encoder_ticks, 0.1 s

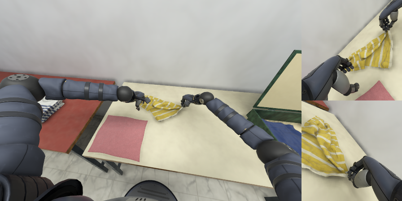R joints 55 32 -61 77 52 -49 12, 670 -146 51, 8 4 -100, 88 47 9, 0, tips 17 47 121, 22 57 126, 4 54 124, -13 51 122, -28 53 110. L joints 94 47 -111 114 44 -57 76, 552 155 131, 6 0 -100, -98 16 -6, 47, tips 15 -16 124, 21 -78 125, 3 -78 125, -13 -78 121, -28 -80 110. Torso joints 701. Base. Head 10 45. Camera 130 14 615, 70 12 -71, 17 -99 0
2671,2416,1354,2921,2640,1488,2180,0,17,47,121,22,57,126,4,54,124,-13,51,122,-28,53,110,3122,2580,789,3347,2553,1401,2915,47,15,-16,124,21,-78,125,3,-78,125,-13,-78,121,-28,-80,110,701,0,0,2048,2161,2560

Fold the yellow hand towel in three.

2664,2429,1358,2924,2645,1494,2175,0,18,62,114,20,42,119,4,51,123,-13,51,122,-28,54,110,3113,2569,801,3356,2539,1357,2970,53,15,-12,124,21,-82,125,4,-82,125,-13,-82,121,-28,-84,110,701,0,0,2048,2161,2561
